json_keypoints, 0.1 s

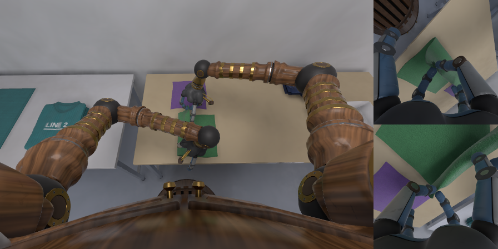R 618 -32 937, -9 22 -97, -6 97 23, 2, tips 0 -11 175, 116 0 177, 0 11 174, -115 0 177. L 373 -21 938, 22 24 -95, -7 97 23, 2, tips 0 12 174, 115 0 177, -1 -9 172, -116 0 177. Base. Camera 102 -3 1704, 47 -1 -89, -3 -100 0
{"right": {"points": [629.1, -58.4, 1053.8, 618.7, -42.6, 934.8, 617.3, -20.9, 939.9], "thumb": [0.0, -11.2, 174.9], "index": [115.5, -0.1, 177.2], "middle": [0.2, 10.7, 173.6], "ring": [-115.5, -0.3, 176.9]}, "left": {"points": [346.9, -49.4, 1051.2, 372.4, -10.1, 940.2, 374.0, -31.7, 935.1], "thumb": [0.0, 12.4, 174.1], "index": [115.4, 0.1, 177.0], "middle": [-0.6, -9.4, 172.5], "ring": [-115.8, 0.2, 176.6]}, "base": [0.0, 0.0, 0.000]}

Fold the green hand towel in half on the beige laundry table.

{"right": {"points": [628.4, -79.9, 1041.4, 617.9, -60.8, 923.0, 616.6, -41.4, 927.9], "thumb": [0.0, -6.6, 172.1], "index": [116.0, -0.1, 176.5], "middle": [0.2, 3.9, 169.5], "ring": [-116.3, -0.3, 176.9]}, "left": {"points": [346.5, -69.9, 1038.8, 372.3, -29.5, 928.4, 373.6, -48.8, 923.4], "thumb": [0.0, 9.3, 172.2], "index": [115.8, 0.1, 177.3], "middle": [-0.4, -5.4, 170.2], "ring": [-115.4, 0.2, 176.8]}, "base": [0.0, -0.1, 0.000]}
